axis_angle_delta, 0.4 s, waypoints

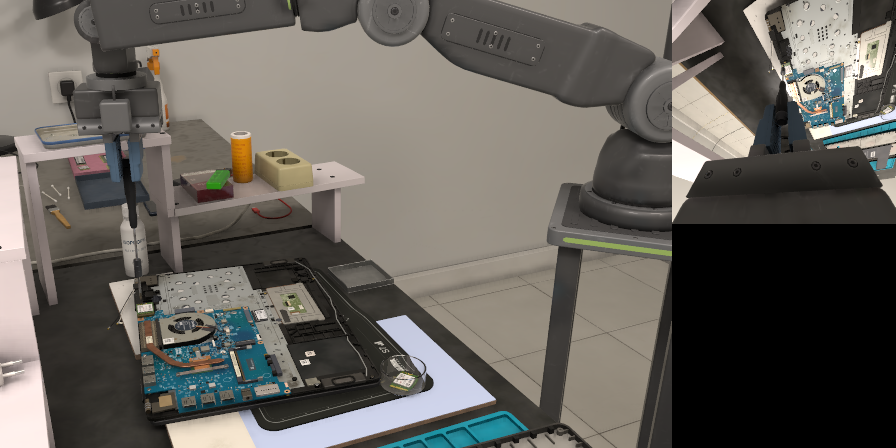R 598 193 215, 0 0 -100, -87 -50 0, 13. Camera 42 901 477, 34 -87 -36, -93 -36 0

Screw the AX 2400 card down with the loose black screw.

position: -0.2 -0.4 0.0; rotation: 0.00 -0.01 1.00 51.6; gripper: 0.7
